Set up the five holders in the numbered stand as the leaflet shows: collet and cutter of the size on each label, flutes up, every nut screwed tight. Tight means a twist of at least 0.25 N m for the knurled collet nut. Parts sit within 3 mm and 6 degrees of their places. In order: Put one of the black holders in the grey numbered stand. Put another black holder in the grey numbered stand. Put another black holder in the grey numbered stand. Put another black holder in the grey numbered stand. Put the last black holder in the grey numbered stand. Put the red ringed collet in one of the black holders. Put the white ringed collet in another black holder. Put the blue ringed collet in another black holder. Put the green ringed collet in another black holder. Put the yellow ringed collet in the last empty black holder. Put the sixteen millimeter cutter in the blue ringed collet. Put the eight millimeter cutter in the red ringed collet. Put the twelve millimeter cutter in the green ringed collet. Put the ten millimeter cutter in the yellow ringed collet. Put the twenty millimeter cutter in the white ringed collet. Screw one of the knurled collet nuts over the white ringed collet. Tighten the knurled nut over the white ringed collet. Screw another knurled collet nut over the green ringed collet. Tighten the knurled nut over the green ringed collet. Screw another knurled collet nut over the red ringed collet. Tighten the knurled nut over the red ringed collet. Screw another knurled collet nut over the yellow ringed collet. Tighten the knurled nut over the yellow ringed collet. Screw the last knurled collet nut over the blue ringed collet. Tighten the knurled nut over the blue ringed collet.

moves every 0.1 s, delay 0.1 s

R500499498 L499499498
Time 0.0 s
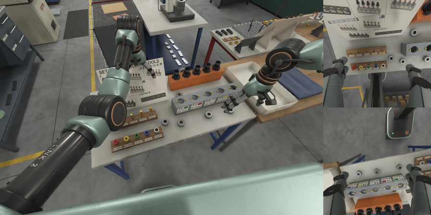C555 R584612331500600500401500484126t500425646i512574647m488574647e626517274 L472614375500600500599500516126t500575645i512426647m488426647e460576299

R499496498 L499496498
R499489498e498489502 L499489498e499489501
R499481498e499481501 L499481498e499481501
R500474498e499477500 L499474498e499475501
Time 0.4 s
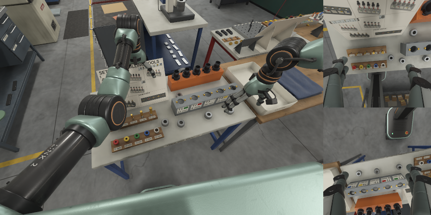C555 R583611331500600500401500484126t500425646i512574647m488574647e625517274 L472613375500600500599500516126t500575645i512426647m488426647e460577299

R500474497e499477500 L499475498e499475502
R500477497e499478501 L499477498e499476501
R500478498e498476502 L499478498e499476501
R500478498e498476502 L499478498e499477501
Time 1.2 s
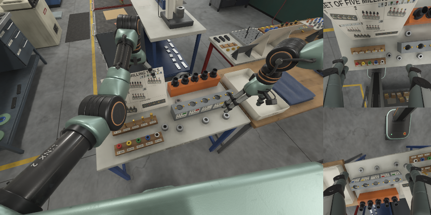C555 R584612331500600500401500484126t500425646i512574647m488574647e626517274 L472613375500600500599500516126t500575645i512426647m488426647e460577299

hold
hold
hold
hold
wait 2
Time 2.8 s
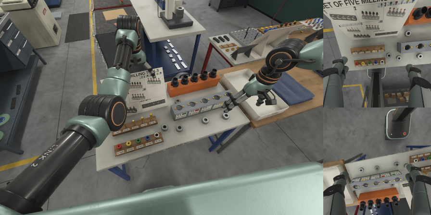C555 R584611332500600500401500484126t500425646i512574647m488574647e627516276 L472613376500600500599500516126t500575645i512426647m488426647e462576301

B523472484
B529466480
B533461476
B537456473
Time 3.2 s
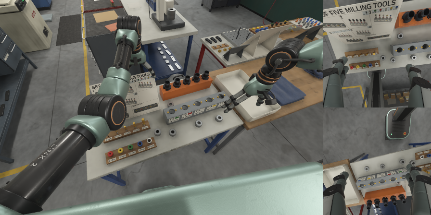C555 R584612332500600500401500484126t500425646i512574647m488574647e626516275 L472613376500600500599500516126t500575645i512426647m488426647e461576300

B540452471
B541450470
B544445467
B546443466
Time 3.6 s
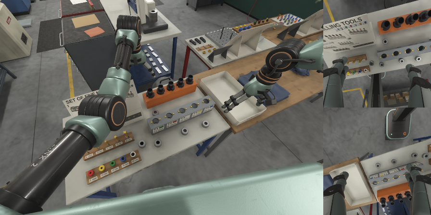C555 R584612331500600500401500484126t500425646i512574647m488574647e630517275 L472613375500600500599500516126t500575645i512426647m488426647e465576303

B546443466
B546444467
B545445467
B545446467
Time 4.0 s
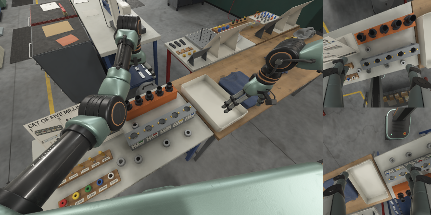C555 R584612331500600500401500484126t500425646i512574647m488574647e625517273 L472614375500600500599500516126t500575645i512426647m488426647e460576298

B541450470
B539453472
B536457474
B531464477
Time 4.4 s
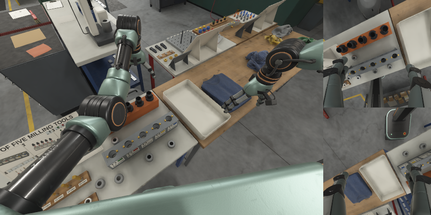C555 R583612331500600500401500484126t500425646i512574647m488574647e626517273 L472613375500600500599500516126t500575645i512426647m488426647e460577299

L497499497 B527468481
B522474485
B516481489
B510488492
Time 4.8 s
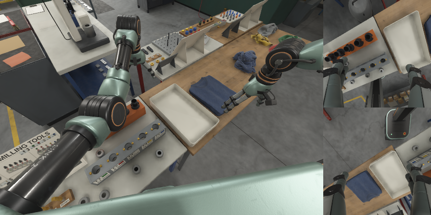C555 R583612331500600500401500484126t500425646i512574647m488574647e625516273 L471614375500600500599500516126t500575645i512426647m488426647e459577298

hold
hold
hold
hold
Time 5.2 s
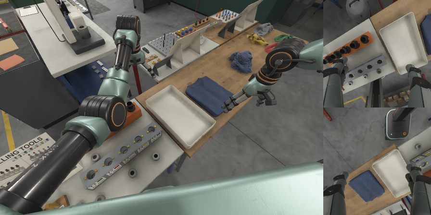C555 R583612331500600500401500484126t500425646i512574647m488574647e625516273 L471613375500600500599500516126t500575645i512426647m488426647e459577298

hold
hold
hold
hold
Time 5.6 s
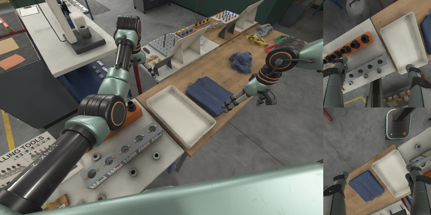C555 R584612332500600500401500484126t500425646i512574647m488574647e626516274 L472614376500600500599500516126t500575645i512426647m488426647e460576299

hold
hold
hold
L495501498
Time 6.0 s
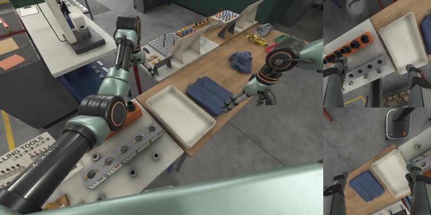C555 R583612331500600500401500484126t500425646i512574647m488574647e626516274 L472613375500600500599500516126t500575645i512426647m488426647e460576299

L488505499500500498500
L479509499500500497500
L469513497500500496500
L460516495500500495500
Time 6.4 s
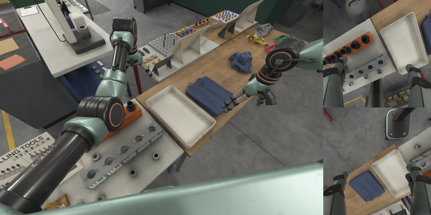C555 R583612331500600500401500484126t500425646i512574647m488574647e625516274 L467616375502600500599498516126t500575645i512426647m488426647e457579299

L452519493500500495500
L446520490501501495500
R500499498 L440522486502502496500
L438521481503503497500
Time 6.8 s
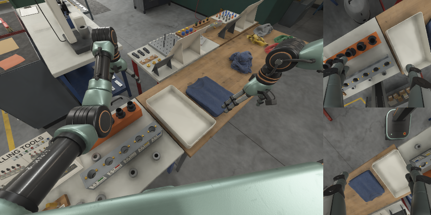C555 R584612331500600500401500484126t500425646i512574647m488574647e626516274 L449623373509600500598491515126t500575645i512426647m488426647e446588296

L433521476503503498500
L432518471503505499500
L433515467504507500500
L437510464504508502500
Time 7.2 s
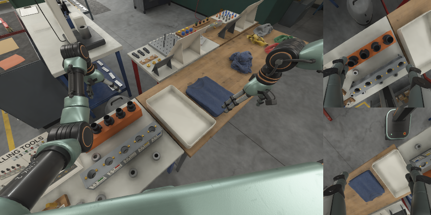C555 R584612331500600500401500484126t500425646i512574647m488574647e626517274 L419633363512599504599487508126t500575645i512426647m488426647e423602284

L441507461503509503500
L447503459502511504500
L454500460502512505500
L461497462502512505500
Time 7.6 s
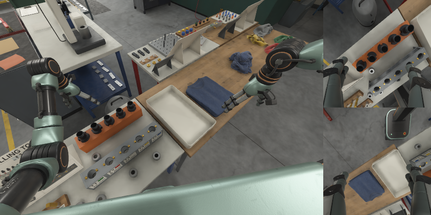C555 R584612332500600500401500484126t500425646i512574647m488574647e626517274 L398636350509599507600491496126t500575645i512426647m488426647e410607273

L469495465501512505500
L475494468499512505500
L481493472499511504500
L485494476499510504500
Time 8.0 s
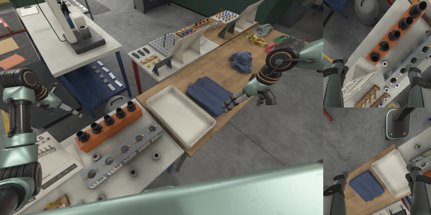C555 R584612332500600500401500484126t500425646i512574647m488574647e626517275 L385634335503600508598499478126t500575645i512426647m488426647e397608259

L490495482499508503500
L494496488499505502500
L497497493499503501500
hold
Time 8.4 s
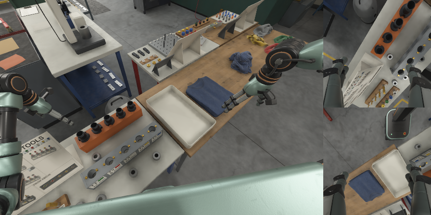C555 R584612332500600500401500484126t500425646i512574647m488574647e626516275 L380632328499600507594503467126t500575645i512426647m488426647e390606252

hold
L500499499
hold
hold
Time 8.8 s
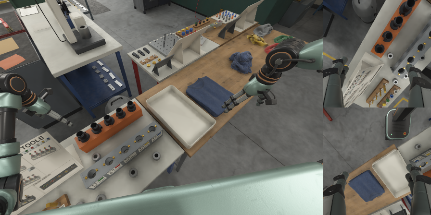C555 R584612332500600500401500484126t500425646i512574647m488574647e626516274 L380632327499600506594503466126t500575645i512426647m488426647e390606251

L499498497
hold
hold
hold
L501506499t500494500i500506500m500506500
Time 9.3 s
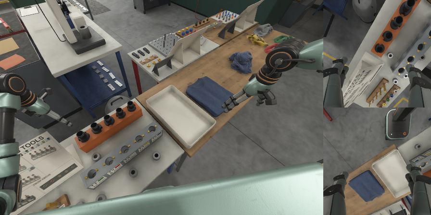C555 R584612332500600500401500484126t500425646i512574647m488574647e626516275 L379632327499600506594503466126t500575645i512426647m488426647e390606251

L502514499t500488500i500512500m500512500
L503522499499500500500t500488500i500512500m500512500
L503526500498500500500t500490500i500511500m500511500
L504528501t500493500i500511500m500511500
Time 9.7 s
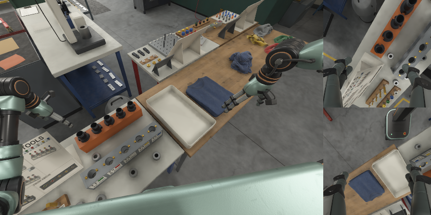C555 R584612332500600500401500484126t500425646i512574647m488574647e626516274 L380637327499600506594503466110t500564646i512437647m488437647e392608250

L504527501499500500500t500495500i500511500m500511500
L504527500499500500500t500495500i500511500m500511500
L503528500499500500500t500494500i500511500m500511500
L502527500499500500500t500492500i500504500m500504500
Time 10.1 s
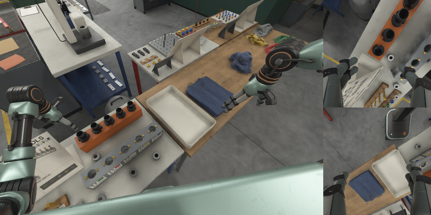C555 R584612332500600500401500484126t500425646i512574647m488574647e626516274 L382651328500600503594501466087t500556646i512451647m488451647e398613250

L503526500499500500500t500492500i500504500m500504500
L503526500499500500500t500491500
L503526500t500495500i500507500m500507500
L502523500499500500500t500501500i500502500m500502500
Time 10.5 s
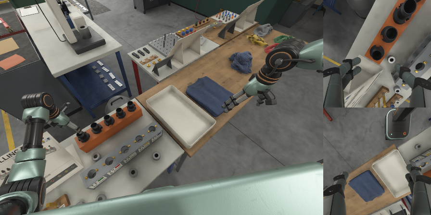C555 R584612332500600500401500484126t500425646i512574647m488574647e626516274 L383661328500600501594501466074t500547646i512456647m488456647e401614251

L502518499t500498500
L501512499t500489499i500508499m500508499
L500508499t500498500i500499500m500499500
L500504499
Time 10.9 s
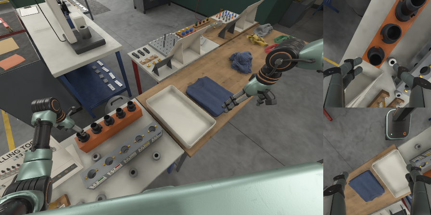C555 R584612332500600500401500484126t500425646i512574647m488574647e626516274 L383669328500600500594500466066t500543646i512460647m488460647e404616251

Lt500504500i500495500m500495500
hold
hold
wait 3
L498505500
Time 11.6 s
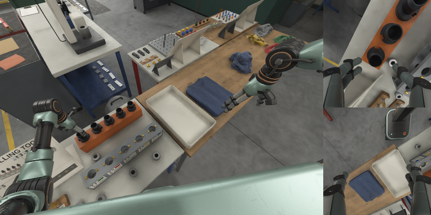C555 R584612332500600500401500484126t500425646i512574647m488574647e626516274 L384670329500600500594500466069t500544646i512458647m488457647e405616251

L497512501
L498520501
L499525500
L500526499
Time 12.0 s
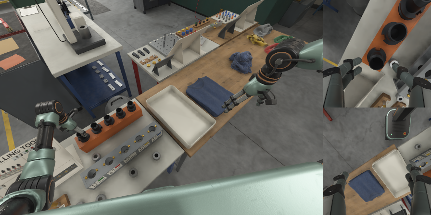C555 R584612332500600500401500484126t500425646i512574647m488574647e626516274 L383677329500600500594500466069t500544646i512457647m488457647e406616253

L500524499
L500520499
L500515499t500496500i500504500m500504500
L500510499t500488500i500512500m500512500
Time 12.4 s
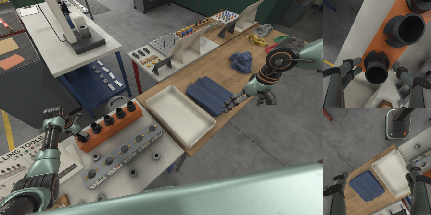C555 R584612332500600500401500484126t500425646i512574647m488574647e626516274 L383686329500600500594500466069t500544646i512457647m488457647e408617254

L500506499t500491499i500507500m500507500
L500503499t500498500i500502500m500502500
Lt500489498i500508499m500508499
Lt500475493i500519496m500519496
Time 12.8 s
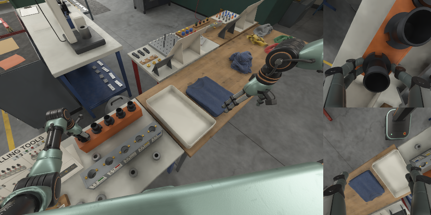C555 R584612332500600500401500484126t500425646i512574647m488574647e626516275 L383689329500600500594500466058t500538646i512463647m488463647e409617255

Lt500463487i500529493m500529493
L500499499
L499493499t500464487i500529492m500529492
L499484499
L499470499
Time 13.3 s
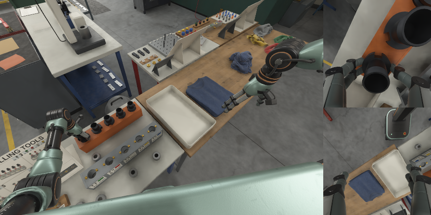C555 R584612332500600500401500484126t500425646i512574647m488574647e626516274 L383689329500600500594500466054t500535645i512464646m488465646e409617254

L500457500
L501446499
L502445498
L504450497500502500500
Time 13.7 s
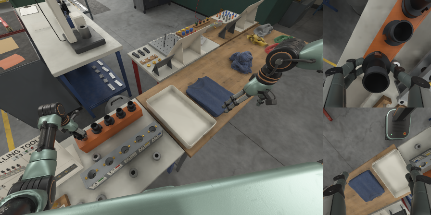C555 R584612331500600500401500484126t500425646i512574647m488574647e627517274 L383675328500600500594500466054t500535645i512464646m488465646e406616251

L509461493499505499500
L517474486500507500500
L526485479500508500500
L536493472500509500500
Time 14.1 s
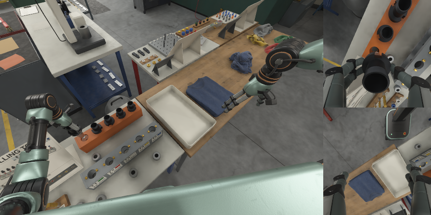C555 R584612331500600500401500484126t500425646i512574647m488574647e627517274 L388660325500600500591500459054t500535645i512464646m488465646e404617246

L543493467500511500500
L546495464500511500500
L547495465500512499500
L545496466500511499500
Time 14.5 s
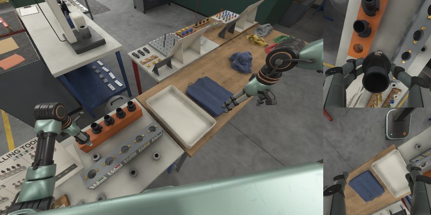C555 R584612331500600500401500484126t500425646i512574647m488574647e626517274 L405659312500600500584501446054t500535645i512464646m488465646e413624234

L542495468501511500500
L536496470501509500500
L530496474502508500500
L524499480500506500500
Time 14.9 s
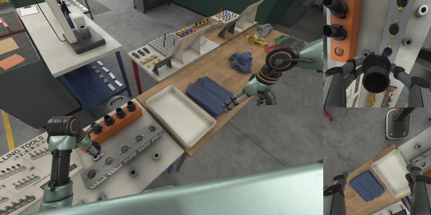C555 R584612332500600500401500484126t500425646i512574647m488574647e626516274 L420659301500600502576501435054t500535645i512464646m488465646e425628225

L518503487498505500500
L510505494
L503505499499502499500
L500501500499501499500
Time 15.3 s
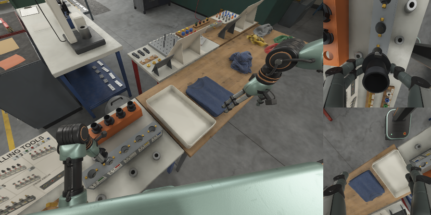C555 R584612332500600500401500484126t500425646i512574647m488574647e625516275 L427661295500600500571500430054t500535645i512464646m488465646e437629221

L499498499
hold
hold
hold
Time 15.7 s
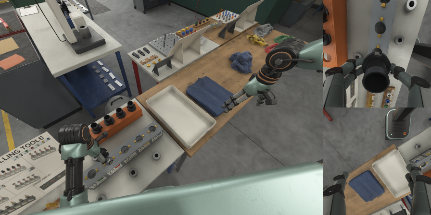C555 R584612332500600500401500484126t500425646i512574647m488574647e626516274 L428663295501600499570499429054t500535645i512464646m488465646e438629220

hold
hold
L499503498
L500511498501500501500
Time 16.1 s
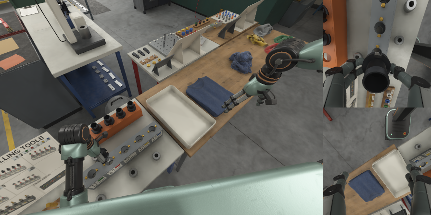C555 R584612332500600500401500484126t500425646i512574647m488574647e626516274 L428663295501600499570499429054t500535645i512464646m488465646e437629221

L500522497501499501500
L501529498502499501500
L501532498
L501532498
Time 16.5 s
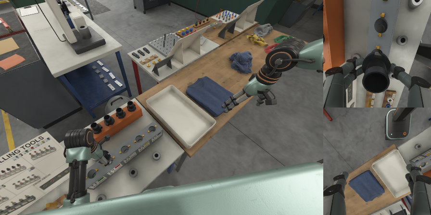C555 R584612332500600500401500484126t500425646i512574647m488574647e626516274 L428672295499600500571501430054t500535645i512464646m488465646e439628217

L500524498
L499518499
L499511499
L500507499
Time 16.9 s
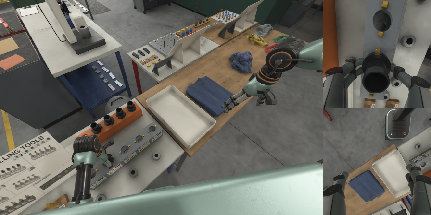C555 R584612332500600500401500484126t500425646i512574647m488574647e626516274 L428686295499600501571501430054t500535645i512464646m488465646e440628215

L500505498
L500506499t500472492i500522495m500522495
Lt500490498i500508499m500508499
Lt500501500i500499500m500499500
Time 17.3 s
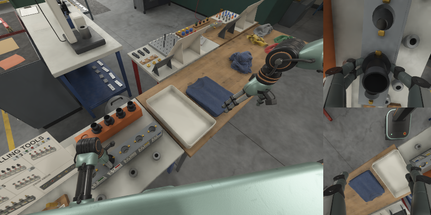C555 R584612332500600500401500484126t500425646i512574647m488574647e626516275 L428689295499600501571501430054t500535645i512464646m488464646e440628216

Lt500502500i500498500m500498500
Lt500503500i500497500m500497500
Lt500504500i500496500m500496500
Lt500506500i500495500m500495500
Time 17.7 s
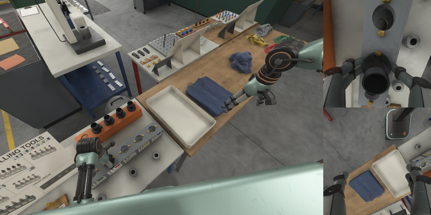C555 R584612332500600500401500484126t500425646i512574647m488574647e625516275 L428689296499600501571501430060t500538645i512462646m488462647e440628216

Lt500506500i500497500m500497500
Lt500506500
Lt500501500
hold
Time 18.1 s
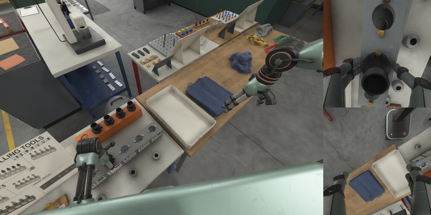C555 R584612332500600500401500484126t500425646i512574647m488574647e625516275 L428689295499600501571501430070t500545645i512458647m488458647e440628216

L499499499
L499498499
hold
hold
hold
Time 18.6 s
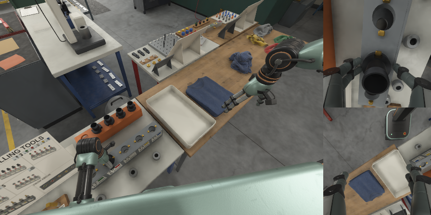C555 R584612332500600500401500484126t500425646i512574647m488574647e625516275 L427689295499600501571501430069t500544645i512458647m488458647e440628216

L500491499
L500481499
L500469499
L499462499
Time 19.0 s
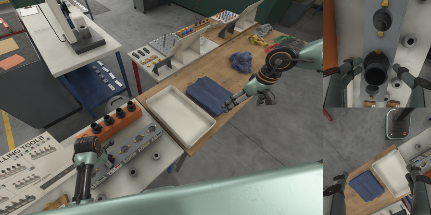C555 R584612332500600500401500484126t500425646i512574647m488574647e625516275 L428684295499600501571502430069t500544645i512458647m488458647e440628216

L497460503500501500500
L494465507500503499500
L489478516499504499500
L482488526499505500500
